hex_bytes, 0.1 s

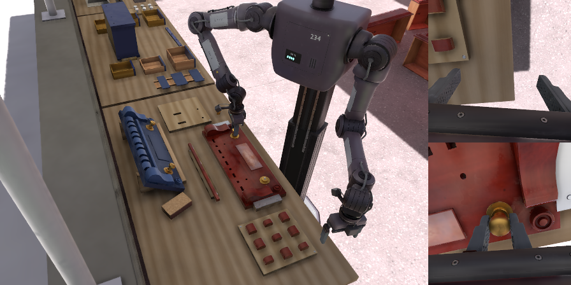R 112 1081 1248, 0 100 0, -22 0 98, 27. L 445 1039 641, 0 100 0, 98 0 20, 110. Base. Camera 1137, 1 68 73, 100 -1 0

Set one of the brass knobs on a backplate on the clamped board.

8008008008087FCACCFF0800800800800800800000800800800
